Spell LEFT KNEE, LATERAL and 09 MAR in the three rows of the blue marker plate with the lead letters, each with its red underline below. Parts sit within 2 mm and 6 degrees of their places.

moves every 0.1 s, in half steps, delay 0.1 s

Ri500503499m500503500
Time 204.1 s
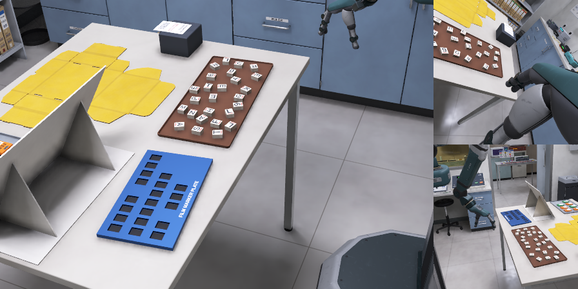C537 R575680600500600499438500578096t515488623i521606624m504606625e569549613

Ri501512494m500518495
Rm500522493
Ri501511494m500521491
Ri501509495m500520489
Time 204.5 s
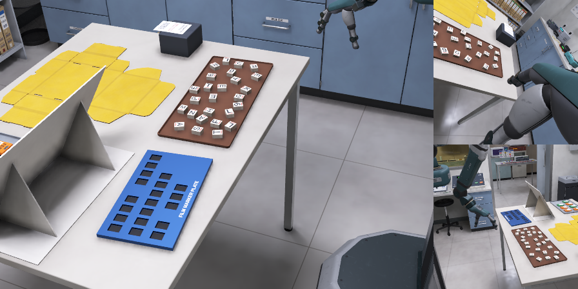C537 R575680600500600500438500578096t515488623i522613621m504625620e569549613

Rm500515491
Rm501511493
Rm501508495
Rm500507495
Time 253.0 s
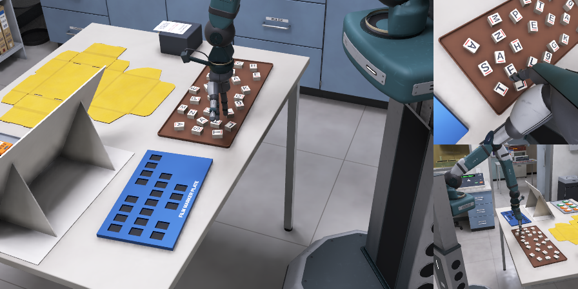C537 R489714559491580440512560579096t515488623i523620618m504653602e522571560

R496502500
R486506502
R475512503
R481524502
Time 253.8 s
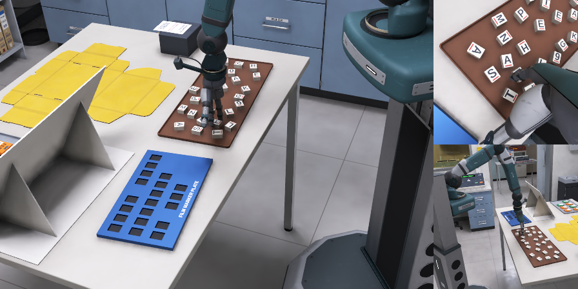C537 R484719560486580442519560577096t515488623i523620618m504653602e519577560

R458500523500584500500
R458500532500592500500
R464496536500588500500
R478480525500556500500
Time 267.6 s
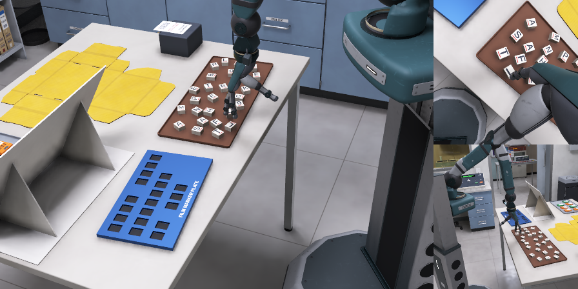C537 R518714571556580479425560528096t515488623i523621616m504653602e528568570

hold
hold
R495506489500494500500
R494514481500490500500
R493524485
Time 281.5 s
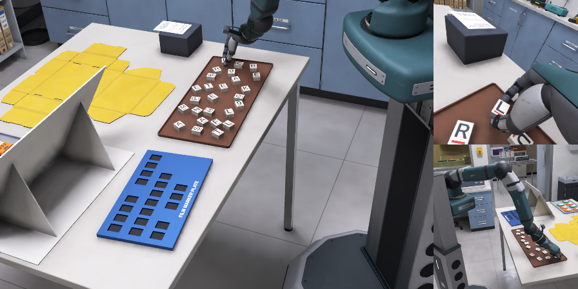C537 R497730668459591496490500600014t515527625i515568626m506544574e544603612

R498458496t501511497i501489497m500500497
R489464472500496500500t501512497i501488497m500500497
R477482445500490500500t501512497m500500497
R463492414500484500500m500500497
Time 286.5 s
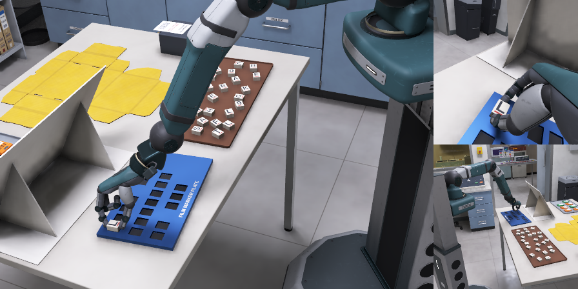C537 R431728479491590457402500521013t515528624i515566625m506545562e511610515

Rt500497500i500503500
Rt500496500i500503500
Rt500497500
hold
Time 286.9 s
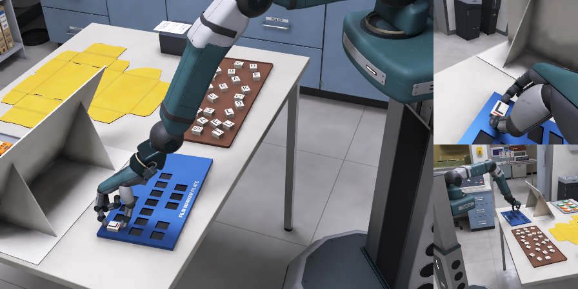C537 R431728479491590457402500521017t516525624i515570625m506545562e511610515

hold
R500498500
R500484500
R502468505t499498500m500499503
R512472536500506500500t500498500i500501500m500499506
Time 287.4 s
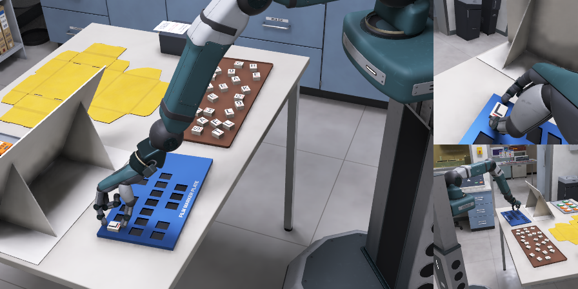C537 R431726480491590457402500521019t515524624i515570625m506545562e511608515

R523486575500510500500m500500507
R539494616502516499500m500500506
R555496646502522499500i500501500m500500506
R567498658502526499500m500499504
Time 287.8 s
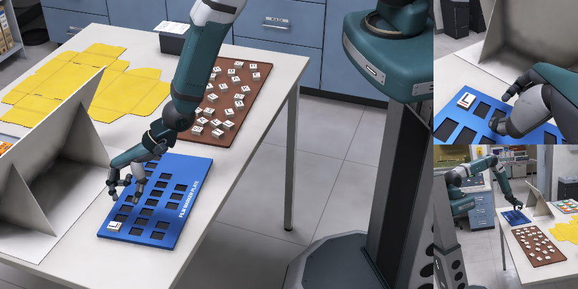C537 R436723495488590458404500528020t515522624i515571625m506544570e510599522

R572500659502528499500m500500502
R573500651502528499500m500500501
R576502643502528499500m500500501
R576502635501526497500
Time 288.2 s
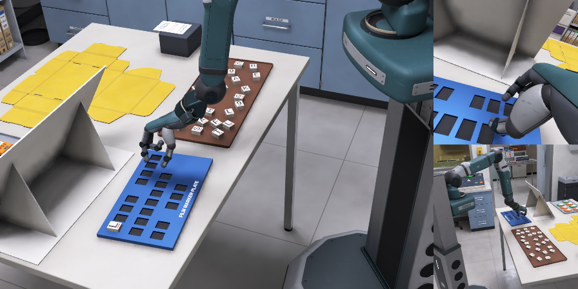C537 R451723528480590461411500546021t515522624i515572625m506543573e510592539

R578502629503526497500
R575500622502526499500
R574500616502528499500
R572500610502528499500
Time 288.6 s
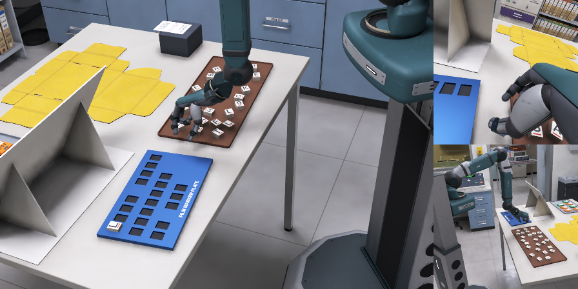C537 R469723558472591468424500565021t515522624i515572625m506543574e512589556

R572502606502528499500
R570502600501526497500
R566502597501526497500
R564500594502526499500
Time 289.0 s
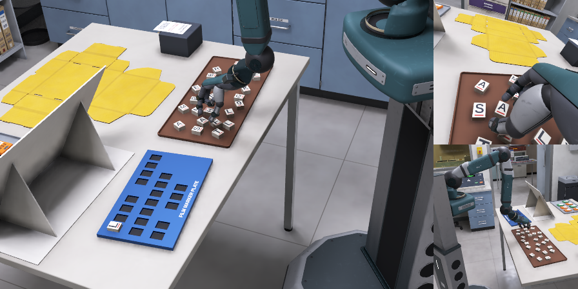C537 R482723577468591474437500578021t515522624i515572625m506543574e517588572

R564500592502526499500
R562500593501526497500
R559500592501526497500
R559500592502526499500
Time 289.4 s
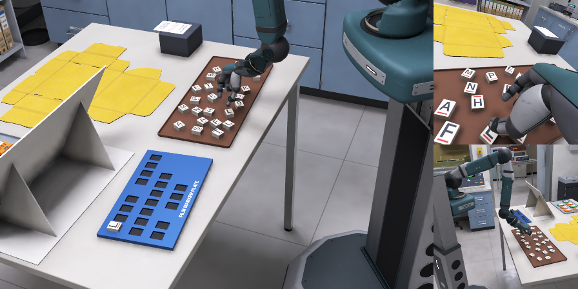C537 R497723599464592482456500590021t515522624i515572625m506543574e525588587

R558500594502526499500
R558500594501526497500
R557500597501524497500
R557502597501524497500
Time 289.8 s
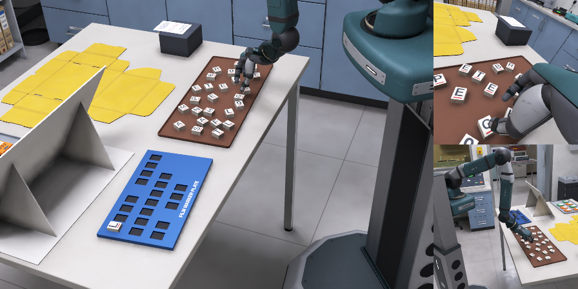C537 R509723620462592489474500596021t515522624i515572625m506543574e536588599

R555504592502522499500
R545508576502518499500
R536512560500514500500
R526510539499510498500
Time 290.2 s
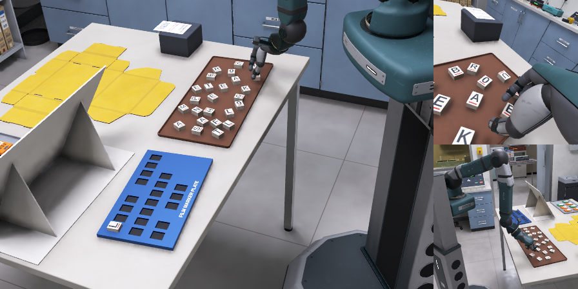C537 R518724636462592495487500599021t515522624i515572625m506543574e546588608

R516506521
R507502510502502499500
hold
hold
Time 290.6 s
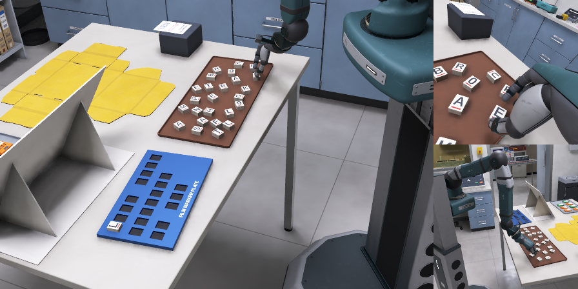C537 R521725642462592497492500600021t515522624i515572625m506543574e549590611

R502500499
hold
hold
R500516500t500509500i500491500
R500530500t500503500i500497500
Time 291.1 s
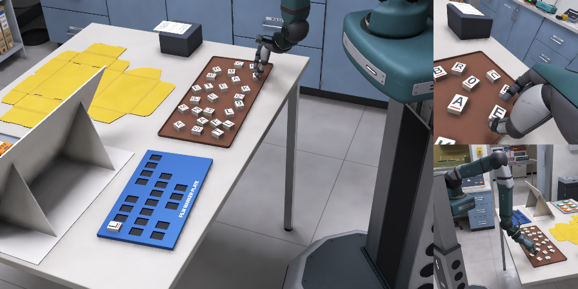C537 R521725642462592497492500600021t515522624i515572625m506543574e549590611

R499522498t500502500i500497500
R500506500t500498500
Rt500504499i500494499m500500499
R500496500t500509498i501490498m500500497
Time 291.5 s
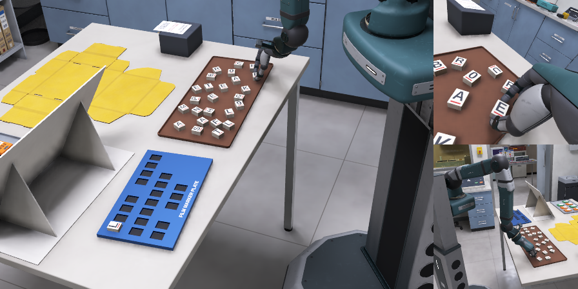C537 R521730642462592497492500600015t515526624i515568625m506543574e549594612

R500476500t501512497i502488497
R498458496m500500497
R488464479500496500500t501512498m500500497
R475482459500490500500t501511498i501489497m500500497
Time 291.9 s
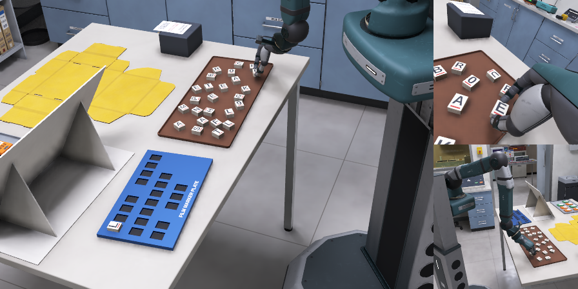C537 R521725642462592497492500600012t515527623i516565625m507543571e549589611

R462494436500484500500m500500497
R451496421500480500500m500500497
R446498410498478501500
R442498406499476503500m500500497
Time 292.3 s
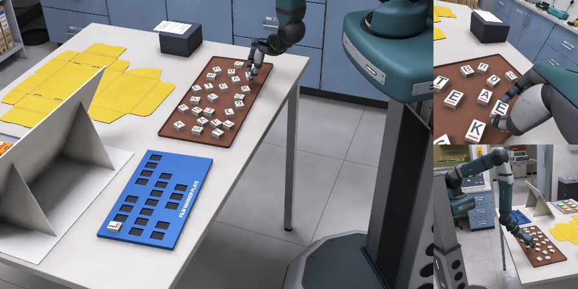C537 R514722629462592493481500598012t515527624i515565625m507543567e543587605

R443500407501474502500
R444500409500474500500
R442500410498474501500m500501498
R440500411498474501500
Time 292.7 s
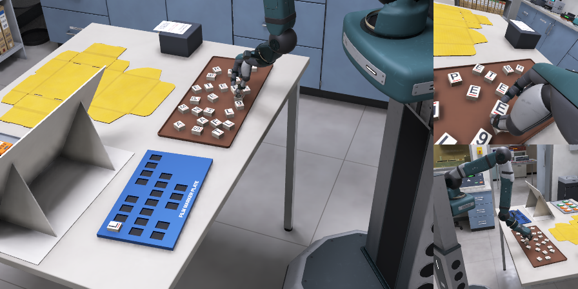C537 R504722612464592487465500594012t515527624i515565625m507543564e531587595

R440500411498474501500
R441500413499474503500
R438498412499474503500
R435498409498474501500
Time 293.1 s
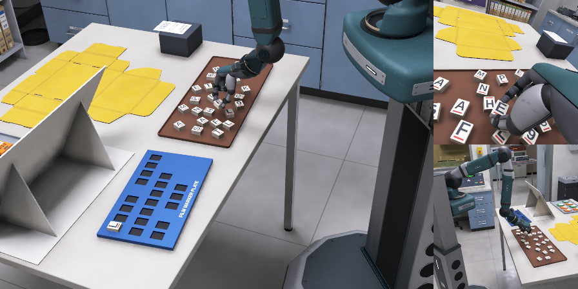C537 R490722591467592479446500584013t515527624i515565625m507544563e522587582

R434500407498474501500
R435500404498474501500
R431500402498474501500
R427498397498474501500
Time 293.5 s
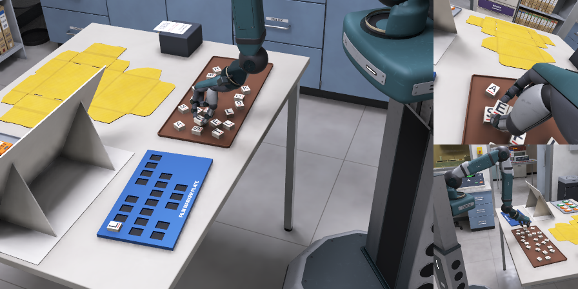C537 R476722571472592472430500572013t515527624i515565625m507544563e516587567

R428498390498474501500
R428500384498472501500
R425500378499472503500
R424500372498474501500
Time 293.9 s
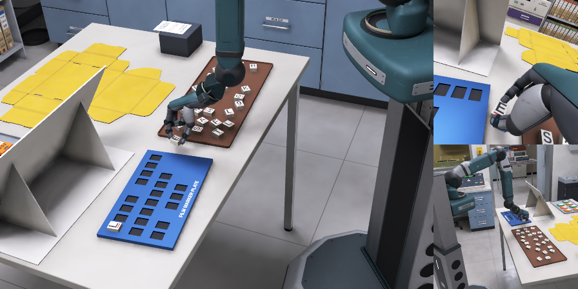C537 R461722548478591466417501556013t515527624i515565625m507544563e512588550

R427500364498474501500
R429498359498474501500
R434500354500474500500
R437502355498476501500
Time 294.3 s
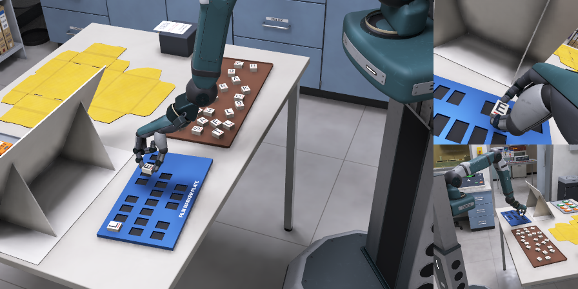C537 R445722519484591462408501539013t515527624i515565625m507544563e510592534

R450508375498480501500
R465512404498486501500
R479510439499492503500
R490506467499496503500
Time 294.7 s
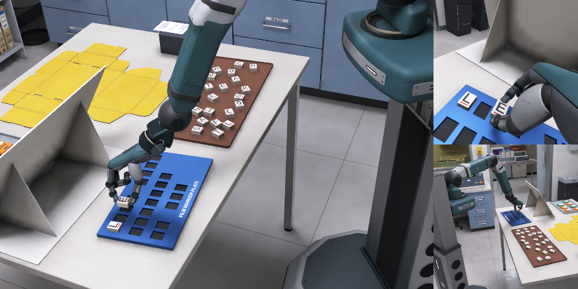C537 R434724492491591460403501524013t515527624i515565625m507544563e510601521

R496502486500498500500
R498500496
hold
hold
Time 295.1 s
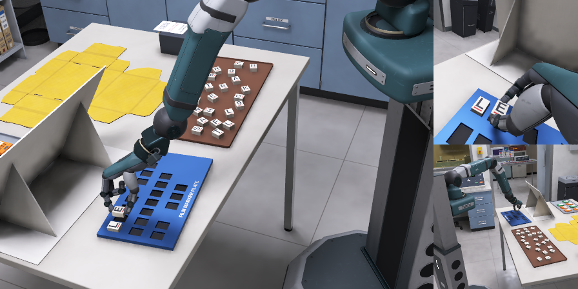C537 R433725488491591460402501522013t515527624i515565625m507544563e511603519

hold
hold
hold
R499500503
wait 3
R502508499496504502500
R502516499494506501500
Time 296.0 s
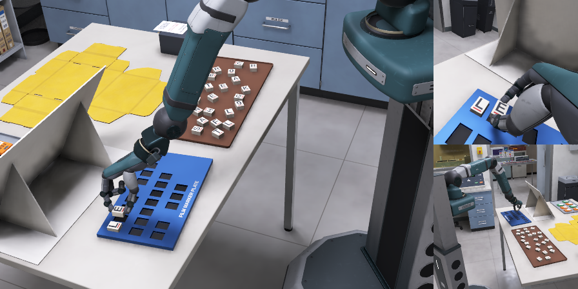C537 R433725488491591460403500522013t515527624i515565625m507544563e510603519

R502514499496504500500
R500508500498502501500
R501506502
R501508502
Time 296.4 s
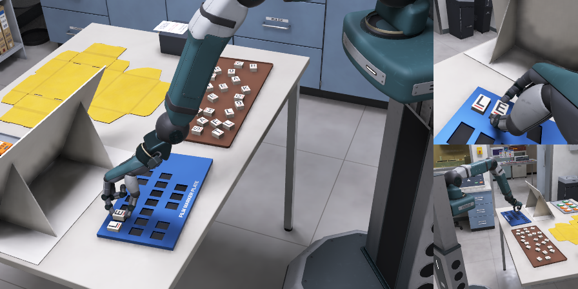C537 R433727488489590457403501525013t515527624i515565625m507544563e510606519

hold
hold
hold
hold
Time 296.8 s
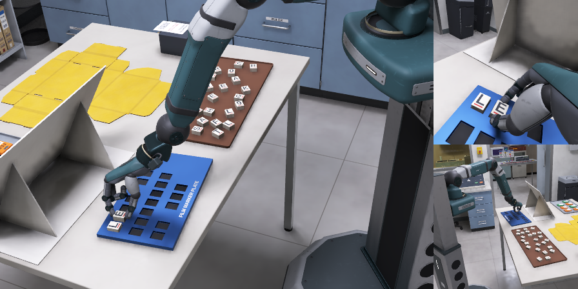C537 R433728488489590457403500525013t516527624i515565625m507544563e510607519

Rt501506499i501495499
Rt500499500i500499500
Rt500498500i500502500
Rt500496500i500504500
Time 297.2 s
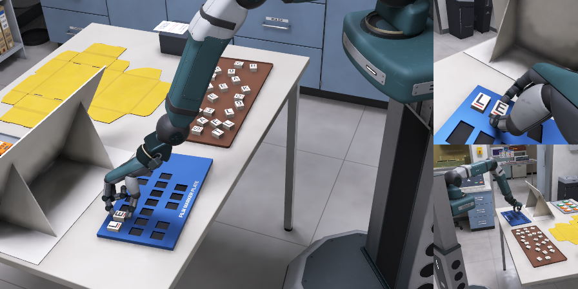C537 R433728488489590457403500525014t516527624i515566625m507544563e510607519

hold
Rm500500501
Ri500502500m500499505
Rt500499500m500499506
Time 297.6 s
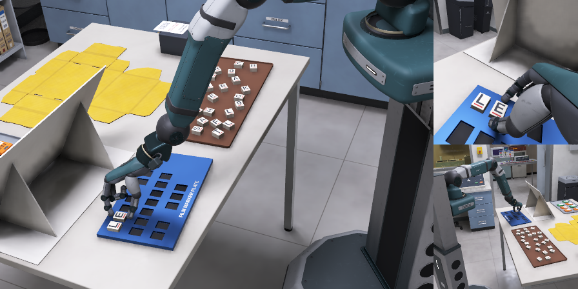C537 R433728488489590457403500525019t515523624i515570625m507544563e510607519

R500492500m500500506
R500474500i500501500m500500506
R506470517500502500500m500500505
R516480545500506500500t500499500
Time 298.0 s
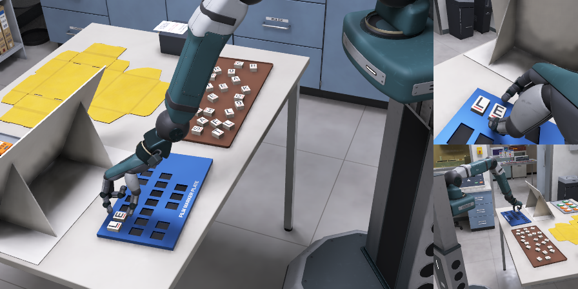C537 R433725488489590457403500525020t515522624i515571625m507543571e510604519

R530492576502510499500
R545496605502514499500m500500501
R557496626502518499500
R563498630502520499500
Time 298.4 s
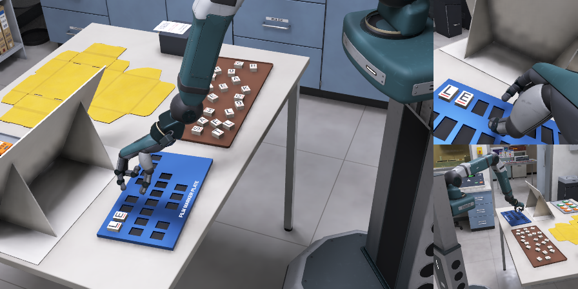C537 R441723507485590459406500534021t515522624i515572625m507543574e510597526

R567500628502520499500
R569502623504520498500
R568500616504520498500
R570502611503522497500
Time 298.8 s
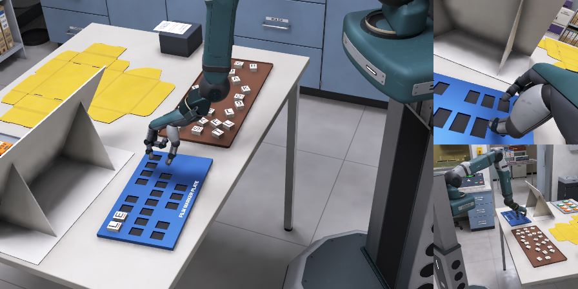C537 R455723534480591464412500548021t515522624i515572625m507543574e510591540

R569500605503522497500
R569500598504520498500
R568502592504520498500
R566502588504520498500
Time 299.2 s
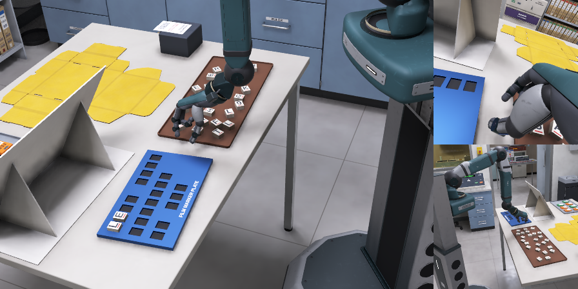C537 R470723555476592469421500561021t515522624i515572625m507543574e512588554

R564500583502520499500
R561502578501520497500
R553506564501518497500
R542512549502514499500
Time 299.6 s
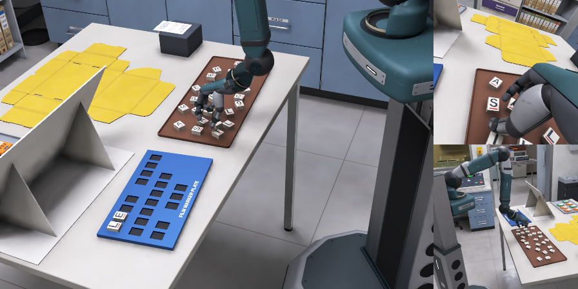C537 R484723572472592474431500573021t515522624i515572625m507543574e516588568

R527512536502508499500
R516510521501504497500
R507504510
R504502505500502500500
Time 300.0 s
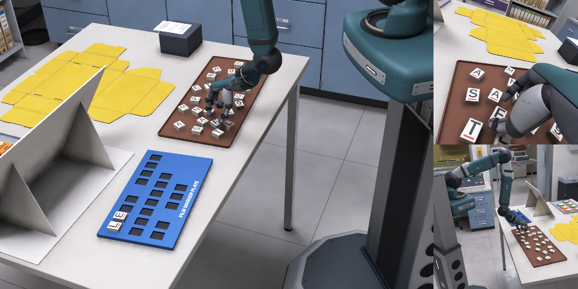C537 R488725578472593476435500576021t515522624i515572625m507543574e517590574

hold
hold
hold
R500516500t500505500i500491500
R500528500
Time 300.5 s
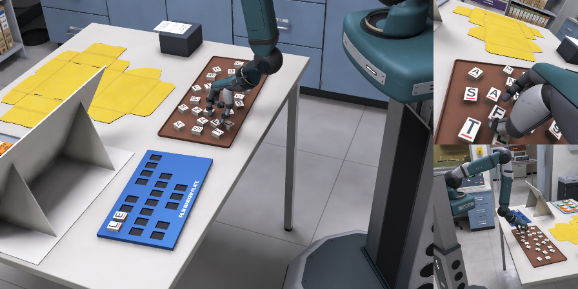C537 R489726579471593476436500577021t515522624i515572625m507543574e518590575

R499522498i500495500
Rt500501500
Rt500504499i501495499
R500496500t500509498i501490497m500500497
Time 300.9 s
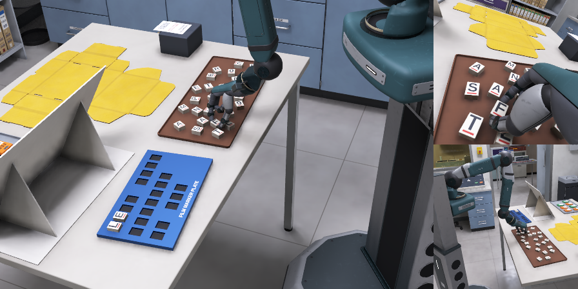C537 R489730579471593476436500577015t515525624i515566626m507543574e516594575

R501476502t501512497i502486496
R497458499500498500500m500500497
R487466486500494500500t501513497m500500497
R473482470500490500500m500500497
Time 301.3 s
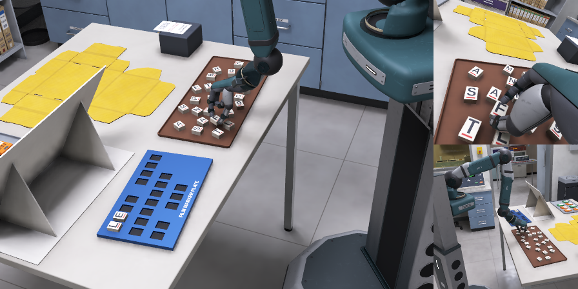C537 R489725579472593476436500577013t515526624i516564625m507543571e518589575

R455492450500484500500m500500497
R442494434500480500500
R433498420500476500500m500500497
R429500411498476501500
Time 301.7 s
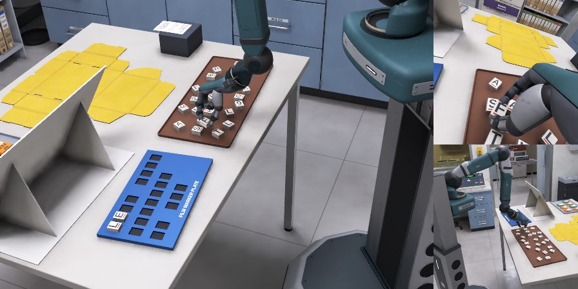C537 R480722569474593473428500569013t515526624i516564625m507544568e516586566

R426500404498476501500m500500497
R424500400500474500500
R423498392500474500500
R424498385498476501500m500501498
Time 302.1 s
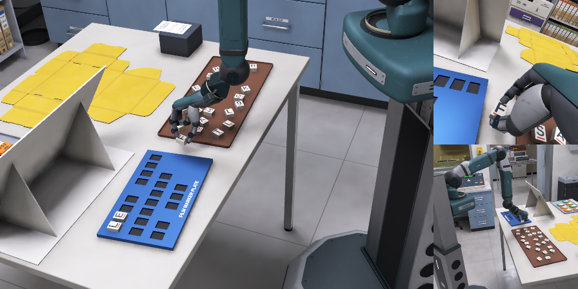C537 R464722549480593469416500554013t515526624i516564625m507544564e512587551

R424498376498476501500
R424500372498474501500
R430500369499476503500
R436502373498478501500
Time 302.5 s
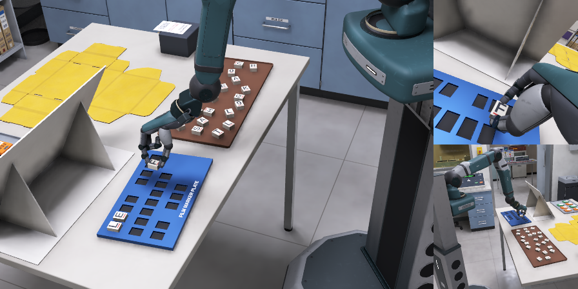C537 R448722523486593465407500538013t515526624i516564625m507545563e510591536

R448508390500482500500
R463512414500486500500
R477510445498492501500
R489506470499496503500
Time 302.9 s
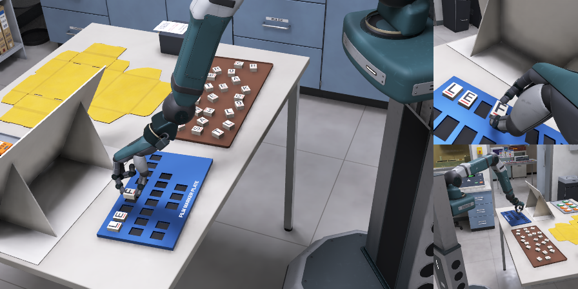C537 R437724500492593464403501524013t515526624i516564625m507545562e510598524

R496504486
hold
hold
R501498502500500500500
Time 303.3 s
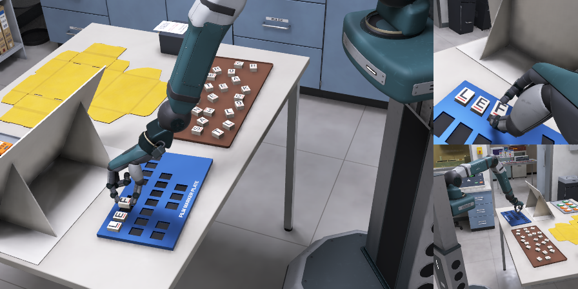C537 R435725495491593463402500522013t515526624i516564625m507545562e510601522

R501500502
R501508502496506500500
R500514504492510501500
R499512503
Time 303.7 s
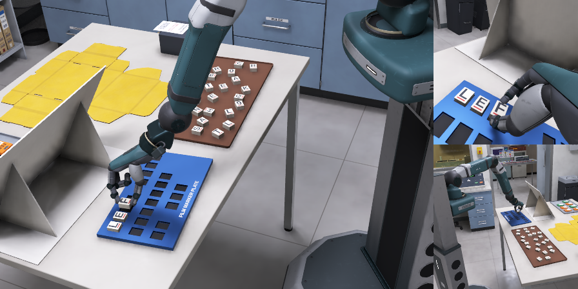C537 R435725496491592462403500524013t515526624i516564625m507545562e510601522

R500508500498502501500
R500506500
R501508502
R501506502
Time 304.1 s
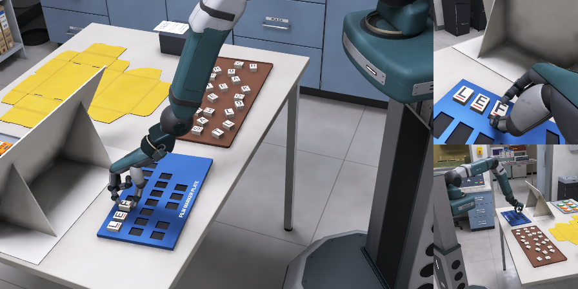C537 R435728496489591460404500526013t515526624i516564625m507545562e510603522

hold
hold
R501500502
R501496502
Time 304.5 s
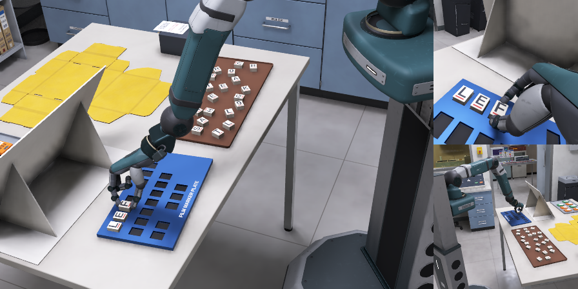C537 R435728496489591460404500526013t516526624i516564625m507545562e509604522

R500496500
R499498498502498499500
R499502498
R500506500
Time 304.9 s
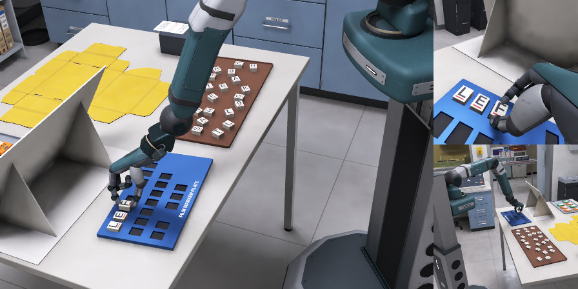C537 R435728496490591461403500526013t515526624i516564625m507545562e510603522

R500506500
hold
hold
R500498500
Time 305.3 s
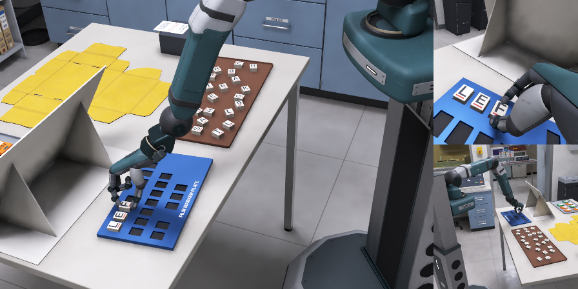C537 R435728496490591461403500526013t516526624i516564625m507545562e509604522

R502494499
R500494500
hold
R500502500t502513497i501489497
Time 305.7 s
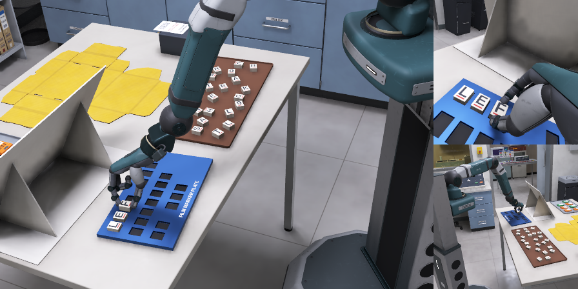C537 R435728496490591461403500526013t515526624i516564625m507545562e510603522

R500508500
hold
hold
hold
